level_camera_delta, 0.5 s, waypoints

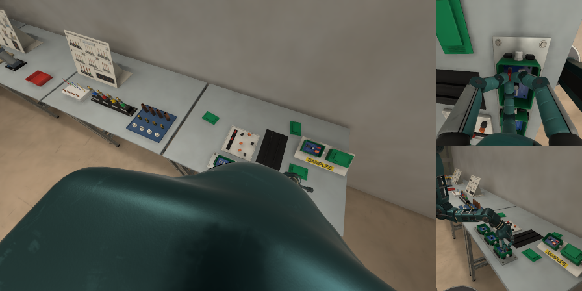R 344 807 153, 8 99 11, -79 13 -60, 4, tips 0 -10 152, 10 6 152, -8 5 152. Base. Camera 859, 0 90 43, 100 0 0

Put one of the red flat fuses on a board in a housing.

R500504500500500500496t500505498i494494496m502498499 B500500500
